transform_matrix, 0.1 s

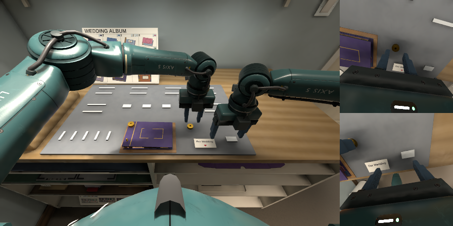R 387 -193 67, 1 0 -100, 4 -100 0, 87. L 462 -86 66, 0 0 -100, -2 -100 0, 36. Base. Head 0 44. Camera 111 0 433, 72 0 -69, 0 -100 0
right matrix: 0.999 0.038 0.005 0.387 0.038 -0.999 0.001 -0.193 0.005 -0.001 -1.000 0.067; gripper: 0.087
left matrix: 1.000 -0.017 0.002 0.462 -0.017 -1.000 0.002 -0.086 0.002 -0.002 -1.000 0.066; gripper: 0.036
base: 0.000 0.000 0.000
head: 0.001 0.766

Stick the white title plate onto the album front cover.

left matrix: 1.000 -0.017 0.002 0.464 -0.017 -1.000 0.002 -0.084 0.001 -0.002 -1.000 0.048
head: -0.002 0.767
